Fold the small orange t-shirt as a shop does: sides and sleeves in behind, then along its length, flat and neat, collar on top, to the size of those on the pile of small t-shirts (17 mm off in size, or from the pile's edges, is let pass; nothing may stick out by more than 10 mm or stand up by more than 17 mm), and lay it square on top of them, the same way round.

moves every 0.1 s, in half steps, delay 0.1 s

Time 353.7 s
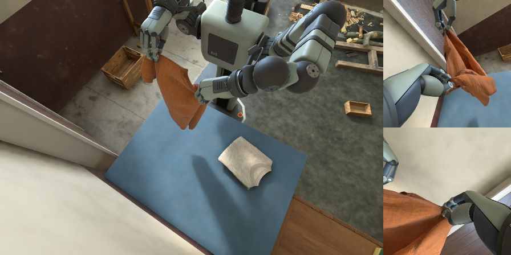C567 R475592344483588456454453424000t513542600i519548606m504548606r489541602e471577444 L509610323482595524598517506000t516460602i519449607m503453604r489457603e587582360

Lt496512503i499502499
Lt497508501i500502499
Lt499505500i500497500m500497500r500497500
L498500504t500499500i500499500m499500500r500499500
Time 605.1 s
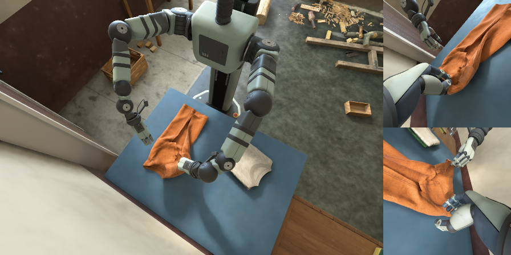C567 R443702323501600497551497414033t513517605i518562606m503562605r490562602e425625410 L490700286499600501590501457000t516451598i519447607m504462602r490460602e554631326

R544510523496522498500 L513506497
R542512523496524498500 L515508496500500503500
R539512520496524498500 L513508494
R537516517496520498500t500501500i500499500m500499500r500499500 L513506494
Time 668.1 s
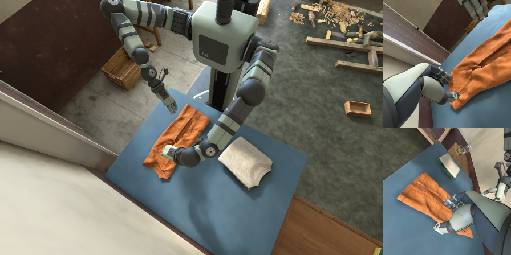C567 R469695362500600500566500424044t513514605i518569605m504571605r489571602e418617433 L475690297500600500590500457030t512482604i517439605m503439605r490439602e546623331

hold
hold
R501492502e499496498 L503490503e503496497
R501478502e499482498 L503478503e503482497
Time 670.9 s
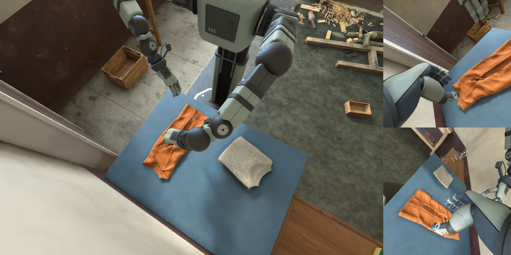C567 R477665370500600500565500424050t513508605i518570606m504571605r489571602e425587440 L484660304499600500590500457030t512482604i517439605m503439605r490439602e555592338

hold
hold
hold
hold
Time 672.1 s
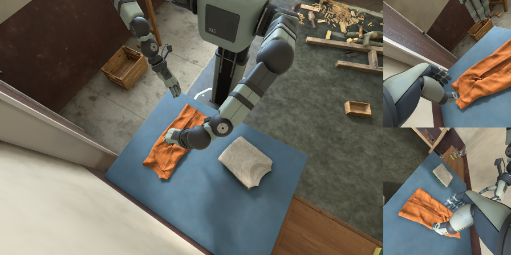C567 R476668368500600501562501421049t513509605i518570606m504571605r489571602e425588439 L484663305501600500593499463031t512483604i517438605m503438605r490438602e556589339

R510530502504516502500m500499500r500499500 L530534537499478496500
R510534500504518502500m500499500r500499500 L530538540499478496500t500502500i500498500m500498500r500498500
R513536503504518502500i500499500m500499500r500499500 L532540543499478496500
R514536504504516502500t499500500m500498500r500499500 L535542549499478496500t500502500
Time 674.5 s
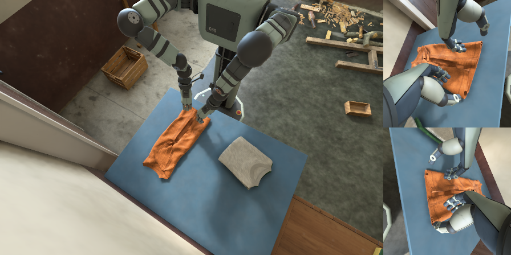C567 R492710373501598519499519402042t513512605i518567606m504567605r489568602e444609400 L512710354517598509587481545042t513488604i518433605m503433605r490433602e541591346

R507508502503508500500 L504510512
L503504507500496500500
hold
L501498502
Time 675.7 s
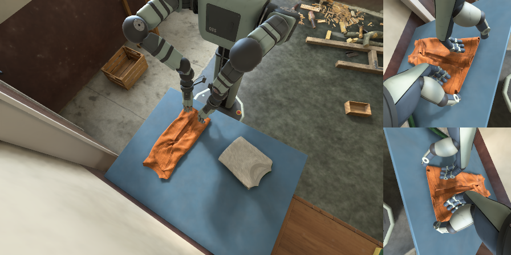C567 R492716374502598521493521402042t513512605i518567606m504567605r489568602e447613397 L513716356517598511583479552042t513488604i518433605m503433605r490433602e538596346

R501514502 L503514503
R501510502 L503510500
R501504504 L503504503
L504500505
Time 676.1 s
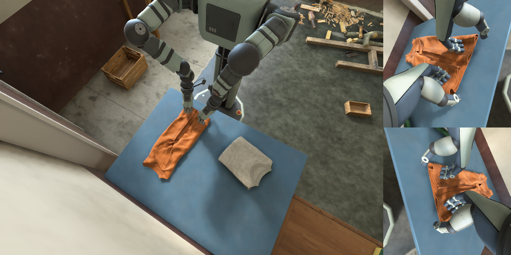C567 R492719374501598521493521402042t513512605i518567606m504567605r489568602e447616397 L513719356518598511583479551042t513488604i518433605m503433605r490433602e537600346

R502500509i500501500 L505500509e502504499
R503500510 L506500511e502504499
R506500513 L507500515e502504496
R507500515 L508498517e499502498
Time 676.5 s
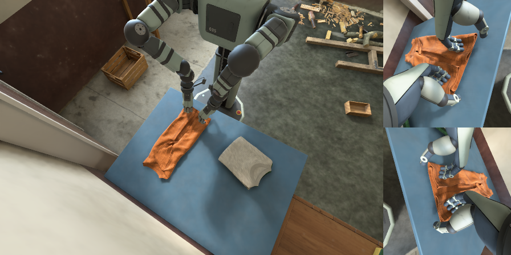C567 R493719375502598521493521402043t512512605i518567606m504567605r489568602e447616397 L514720357517598511583479552042t513488604i517433605m503433605r490433602e537600345

R507500518 L509498518
R508500519m499501500 L509500521
R508500519i500500499 L510500522
R509500521 L510500522
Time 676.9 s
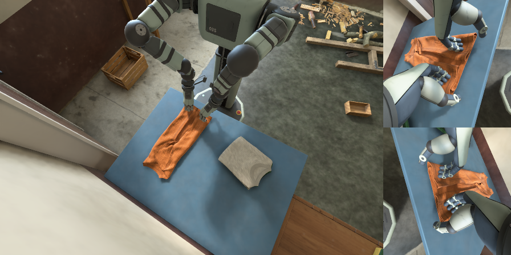C567 R494719378502598521493521402043t512512605i518567606m503567605r489568602e448617397 L516719361517598511583479552043t513488604i517433605m503433605r490433602e536601346

R508500522 L513498523
R509500524e502508499 L512498524
R510500522m501500500e500512500 L513500526
R510500522i500499501m501499500e500510497 L513500526
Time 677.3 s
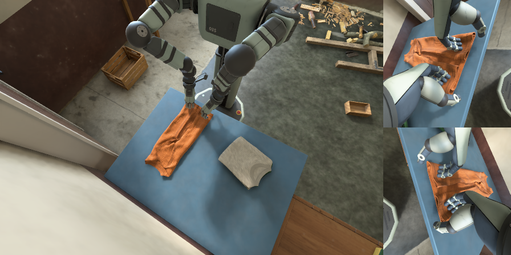C567 R495719382502598521493521402043t512512605i518568605m503568605r489568602e448618396 L518719365517598511583479552043t513488604i517433605m503433605r490433602e535602347

R510500522 L513500526
R510500522 L513500526
R510500522 L512498524
R509500521 L512498521
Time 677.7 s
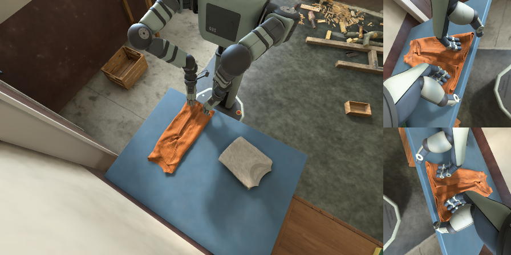C567 R497719386502598520493521402043t512512605i517567605m504567605r489568602e450619395 L520719370517598511583479552043t513488604i517433605m503433605r490433602e532603349

R509500521 L512500521e494512505
R509500521 L510500522e499514498
R508500517 L508500519e502514496
R507500515i501500500 L508498517e505514491
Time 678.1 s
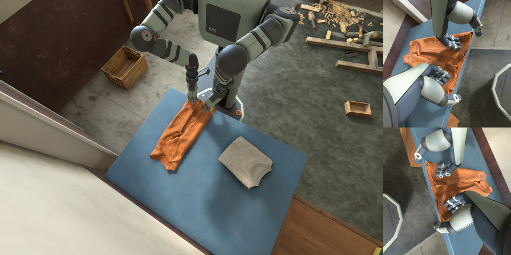C567 R499719390502598520493520402043t512512605i517567606m504567605r489568602e452620394 L522719374517598511583479551043t513488604i517433605m503433605r490433602e530605350

R506500513 L508500514e500510497
R506500513 L507500512e495506504
Le498502501
hold
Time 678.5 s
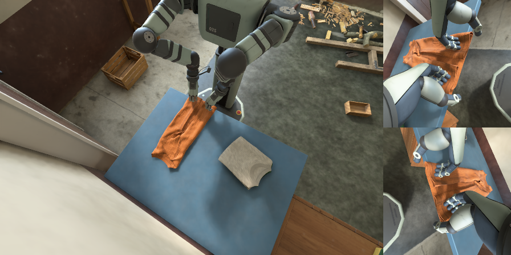C567 R500719392502598520493521402043t512512605i518567605m504567605r489568602e454621393 L524720377517598511583479552043t513488604i517433605m503433605r490433602e530608350

hold
Ri499500500
Rm499500500
hold
Re517480489
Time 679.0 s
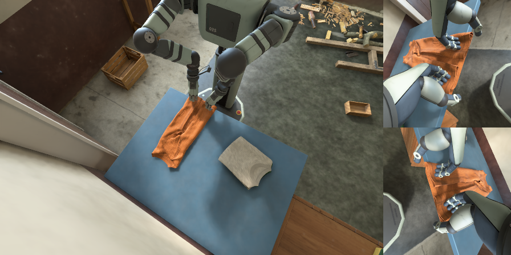C567 R500719393502598521493521402043t512512605i518567605m503567605r489568602e454622393 L524719377517598511583479551043t513488604i517433605m503433605r490433602e530608350

Re539462481
Re548458477
Re550458483
R500500500m501500500 Li500500501
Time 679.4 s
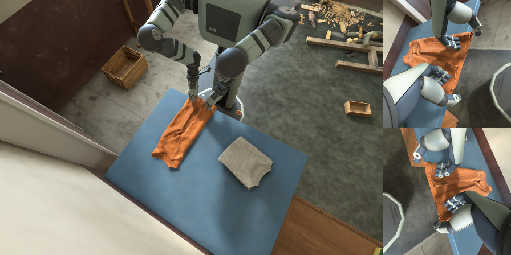C567 R500719393501598521493521402043t512512605i517567605m503567605r489568602e461616389 L524719377517598511583479551043t513488604i517433605m503433605r490433602e530608350

hold
hold
hold
Ri500501499
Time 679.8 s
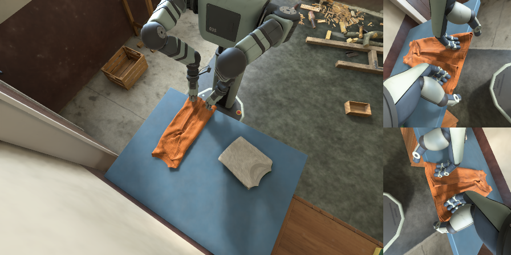C567 R500719393502598521493521402042t512512605i517567605m504567605r489568602e465613388 L524719377517598511583479551043t513489604i517433606m503433605r490433602e530608350

Rt500499500i500502499m500501500 Lt500501500i501499499m500499500r500499500
R501498504496502501500r500501500 L503498503497500503500i501498499r500498500e502508496
R499498506490502500500m500502500 L503498503495500507500r500499500e504518492
R499496506488500502500t500498500i500503501m500503501r500502500 L504496505493500511500t500502500i500497500m500498500r500498500e507524489
R498496504487500503500t500499500i500501501m500501500r500501500 L505496503492500512500t500501500i499499500m500499500r500499500
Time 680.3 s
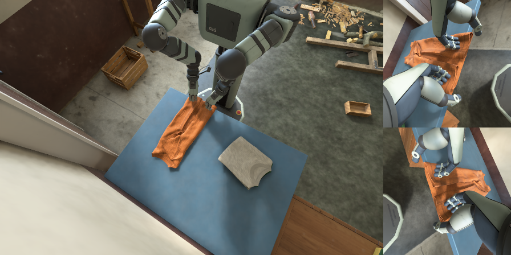C567 R499719393502598518492518402044t512511605i517568604m504568605r489569602e466614387 L524719377515598509584482552044t513489604i518432605m503432605r490432602e530609349

R497494505486500501500t500497500i500502501m500502500r500502500 L505494503492500512500t500502500i499498500m500498500r500498500e502528496
R496496508486500501500t500498500i500499500m500501500r500501500e507524497 L505496503493500511500t500501500i499500500r500499500e505532493
R496498508487500503500t500497500i500502500m500502500r500502500e510540497 L505498503493498511500t500503500i500498500m500497500r500497500e507546492
R499498506488500502500r500502500e510546500 L504498505493500511500r500498500e509554492
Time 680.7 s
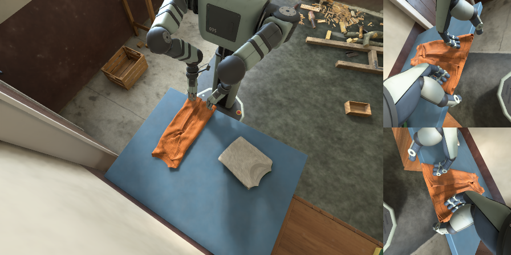C567 R498718393501600508492508401049t512509605i517570606m504570605r489570602e469617386 L525719377507600504585491552048t512491604i517430605m503430605r490430602e531615348

R504498505492500499500e487550506 L501496504495500509500
Re452546520
Re433544531 L500498503498500501500e497500503
Re435544537
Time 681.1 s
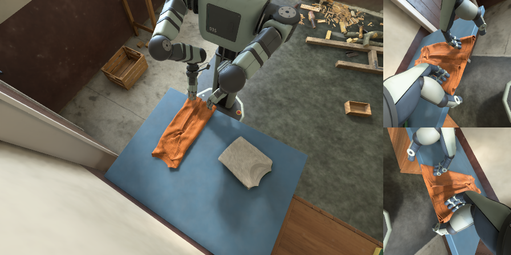C567 R498718393501600502492502400052t512507605i518572605m504571605r489572602e466627388 L525718377501600501585498553052t512493604i518429605m503428605r489428602e533624346

R502498506e442548539
Re447550543
Re456542541
R512500506496498498500m500501500e453550550 L496500521504502505500r500499500e536534474
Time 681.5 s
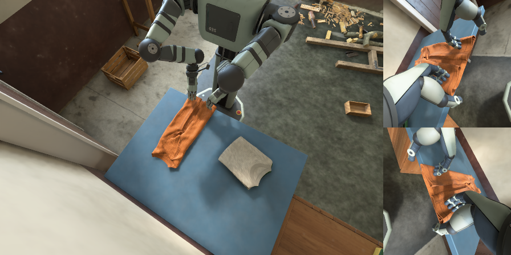C567 R498718393501600502492502400052t512507605i518572605m504571605r489572602e453637396 L525718377502600501585498553052t512493604i518429605m503428605r489428602e532624347

R518500506492498496500e437574581 L491498528502502512500e610600439
R502500506486502501500t500499500i500501500r500501500e435584607 L501500502493500513500t500501500i500499500m500499500e669638436
R490500503482504507500 L513502482486498511500
R493502503481502505500t500498500m500501500r500501500e502512512 L513504487486498514500t500501500i500499500r500499500
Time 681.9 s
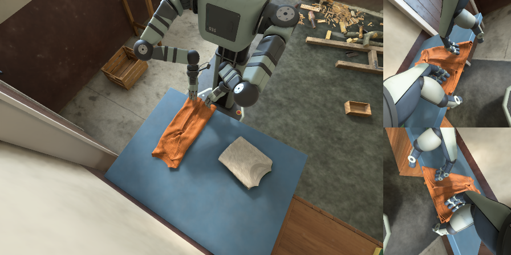C567 R499719393501600497492497400052t512507605i518572605m504572605r489572602e442651412 L523718379496600500585503552052t512493604i518428605m503428605r489427602e552640338

R498504504481500502500e520492476 L504504499488500517500
R498504501481500502500i500501500m500501500r500501500e519492472 L501506502490500516500t500501500i500499500m500499500r500499500
R498508501481502502500 L498508501491500515500e485510510
R497508500481502502500i500501500m500501500r500501500e517504486 L500508500490500516500t500501500i500499500r500499500e482508509
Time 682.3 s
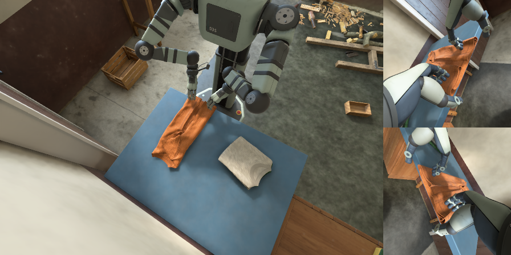C567 R497720393498599484491484402055t512506605i518573605m504573605r489573602e443653413 L525720376486599491584516552054t512494604i518427605m503427605r489427602e559648338

R500508503481502502500i500501500r500501500e519504485 L500508500490500516500t500501500i500499500m500499500e482510512
R498508501481502502500t500499500i500501500m500501500r500501500e519506485 L501508502491500518500t500501500r500499500e484512513
R500508503481502502500m500501500r500501500e520510489 L501508502491500518500t500501500i500499500r500499500e484514513
R500508503483500501500e518510491 L503508500491500515500e487512513
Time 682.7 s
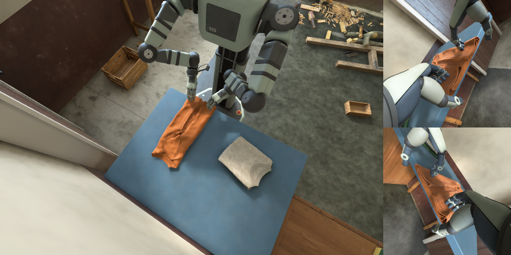C567 R497721393497596471490470405056t512505605i518574605m504574605r489574602e446655410 L524722376475596484581530550056t512495604i518426605m503426605r489426602e556651340

R501506504487500500500e518506491 L501506502495500509500e486506511
R500508503493500501500 L503506503497500505500e483502508
R501506502496500501500e513496487 L501508502497500503500e482498507
R501506502e513494484 L501508502497500503500e482498507
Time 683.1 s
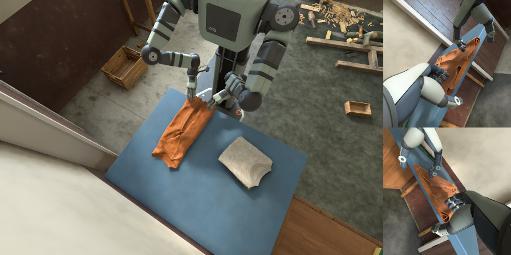C567 R497723393496592462490462408057t512505605i518574605m504574605r489575602e449656409 L524723376467593480579538549056t512495604i518426605m503426605r489425602e554653342

R500504500497500500500e513492484 L501506502e482496507
R500506503497500500500e511496488 L501504502500500503500e487498506
Re508498494 L503502503e493498503
R504500505 L502500506e497502503
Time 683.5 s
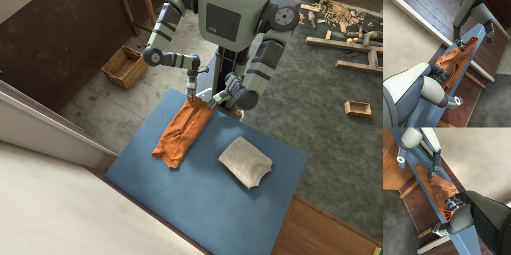C567 R497724393496592460490460409057t512505605i518574605m504574605r489575602e452656406 L524724376466592479578540548056t512495604i518426605m503426605r489425602e551653344

R505500506 L503500507e501504502
R506500511 L505500509m500499501e503506500
R506500511 L506498511e501506502
R507500512 L507498512
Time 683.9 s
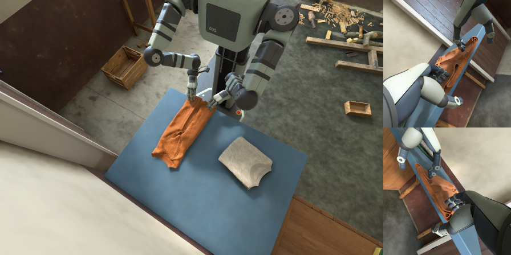C567 R497724393496591460490459409058t512505605i518575605m504575605r489575602e452657407 L525725377466592479578540548057t512495604i518425605m503425605r489425602e551654344

R506500511 L506498511
R505500509 L505500509m501501500
R504500505m499499500
hold
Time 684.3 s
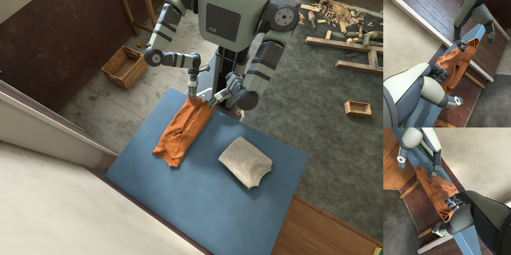C567 R498724395496591460490459409058t512505605i518575605m504575605r489575602e452658408 L526725379466592479578540548058t512495604i518425605m503424606r489425602e552655344

Lm500502499
Rm500498500
hold
Lm500501500
hold
Rm501498500
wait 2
Ri501499499
R500500500 L500500500m499500501 B499500500
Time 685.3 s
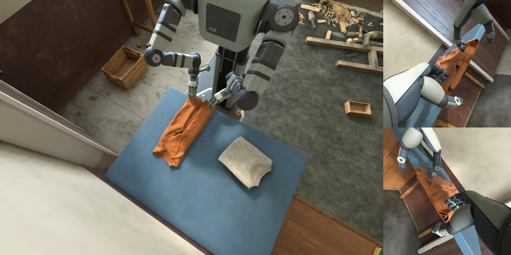C567 R498724395496591460490459409058t512505605i518575605m504575605r489575602e452658408 L526725379466592479578540548057t512495604i518425605m504426605r489425602e552655345

R499500498 L500500497 B498500500
R496500495i500499500 L498498494 B496500500
R495500491 L495498491 B494500500
R493500488i499499501 L493500488 B492500500
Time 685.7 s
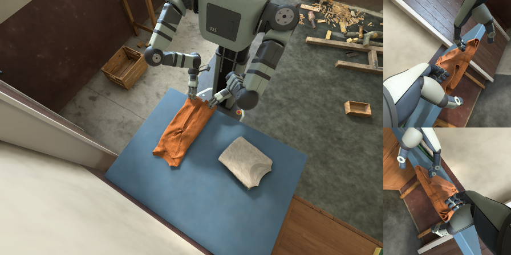C567 R498724395496591460490460409057t512505605i518574605m504575605r489575602e452658408 L526725378466592479578540548057t512495604i518425605m503425606r489425602e552654345

R492500486 L492500486 B490500500
R491500482 L489500483 B489500500
R488500479 L488500482 B488500500
R487500477 L487498477m501501499 B486500500
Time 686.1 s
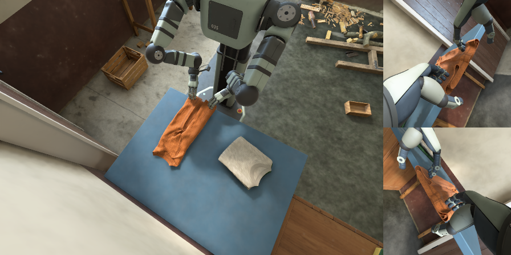C567 R498724395496591460490459409057t512505605i518574605m504575605r489575602e455655409 L526725379465592479578540548057t512495604i518425605m503425606r489425602e552651348

R486500476 L486500476 B485500500
R486500476i500501500m499499500 L486498476 B484500500
R484500474 L484498474 B484500500
R483500473 L483500473 B483500500
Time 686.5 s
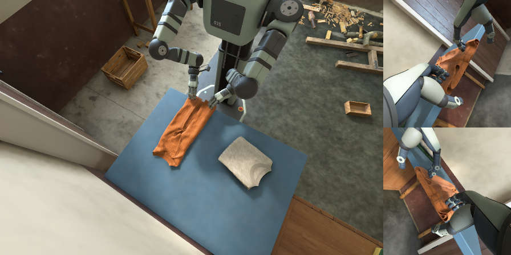C567 R498724395496591460490459409057t512505605i517574605m503574605r489575602e459650410 L526725379465592479578540548057t512495604i518425605m504425605r489425602e550647353

R483500473 L483500473 B483500500
R483500473 L484500474 B483500500
R484498474 L484498474 B483500500
R484498474m500499500 L486498476 B484500500
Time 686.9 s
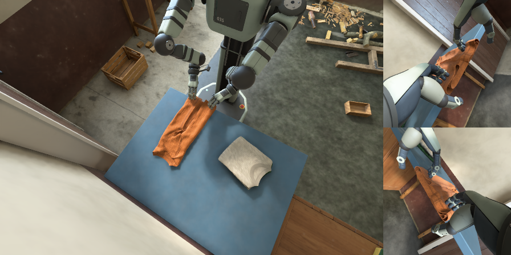C567 R498724396496591460490460409057t512505605i517575605m503574605r489575602e467644411 L526725379465592480578540548057t512495604i518425605m504425605r489425602e548642361

R484500474 L486498476 B485500500
R487500477 L486500476 B486500500
R488498479m501499500 L486500480m499500501 B487500500
R488498479 L488498482497498500500 B487500500
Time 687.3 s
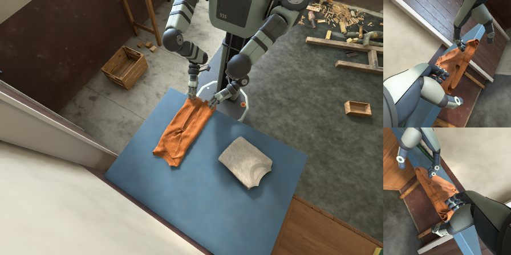C567 R498725396496592460490460409057t512505605i517575605m503574605r489575602e477639411 L526725379465592480578540548057t512495604i518425605m504425605r489425602e544637372

R491498482498500501500 L490498485 B489500500
R493498485 L493500485 B491500500
R494500489 L494500489 B493500501
R495500494m500501500 L494498492m501501499 B494500501
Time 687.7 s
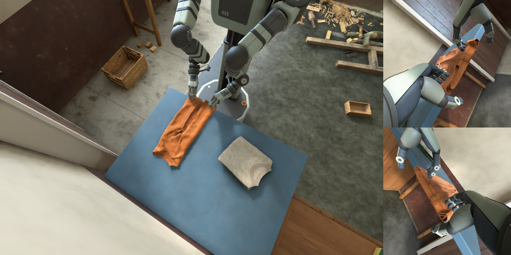C567 R498724396496591459490459409057t512505605i517575605m504574605r489575602e486636412 L526725379466591478578541548057t512495604i518425605m503425606r489425602e542635380

R499498496
L500498500
hold
hold
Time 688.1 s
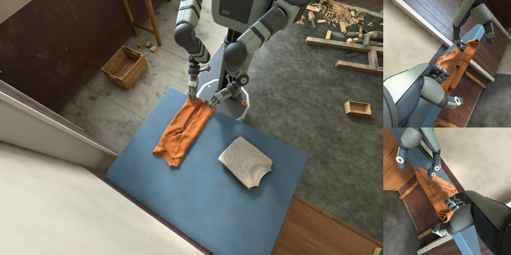C567 R499724395496591460490459409058t512505605i517575605m504575605r489575602e490635412 L526724379466591478578541548057t512495604i518425605m504426605r489425602e541635383

hold
Lm500499500
R501500504
hold
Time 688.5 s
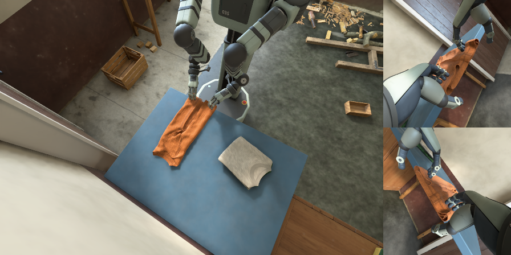C567 R498724395496591460490459409058t512505605i517575605m504575605r489575602e490635412 L526724379466591478578541548057t512495604i518425605m504426605r489425602e541635383

hold
R504502505491502502500 L502502506496498508500
R506504508483506501500 L501504507491496515500
R503506507478508502500e436546536 L502506506487494518500
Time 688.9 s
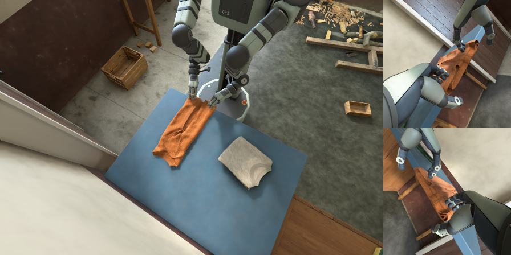C567 R499725395495590456490456411058t512505605i517575605m504575605r489575602e487637413 L526725379463590476575544549057t512495604i518425605m504425605r489425602e543636381

R505506503477508503500e465540530 L501504504487496518500
R507506502478508505500 L501506504488494520500
R505506503478506505500 L501506507489494519500
R505506503478506505500 L502506506488494517500
